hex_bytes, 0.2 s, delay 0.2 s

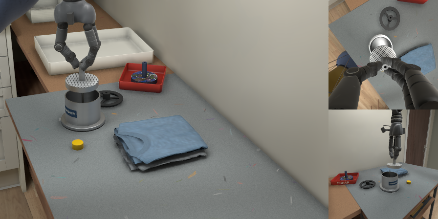R -208 568 1307, 7 100 -2, 99 -7 -10, 1, tips 0 -13 176, 15 9 177, -15 13 178. Camera 776, 2 48 88, 100 -5 0

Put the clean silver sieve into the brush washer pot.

8177EA883800800800FFF8008008008008008008007F07F9
